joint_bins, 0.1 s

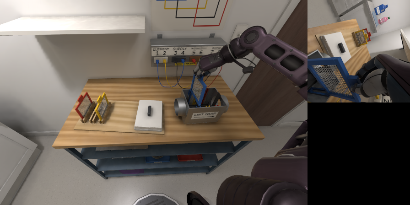R joints 108 83 -96 92 118 -68 -78, 476 -380 260, 40 -12 -91, 25 97 -2, 4, tips 12 33 105, 18 50 105, 3 50 105, -8 34 56, -18 33 50. Torso joints 697. Base. Camera 125 -31 568, 64 -23 -73, -34 -94 0

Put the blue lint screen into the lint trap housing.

125 133 127 135 127 135 126 0 128 128 128 128 128 128 128 128 128 128 128 128 128 128 128 128 128 128 128
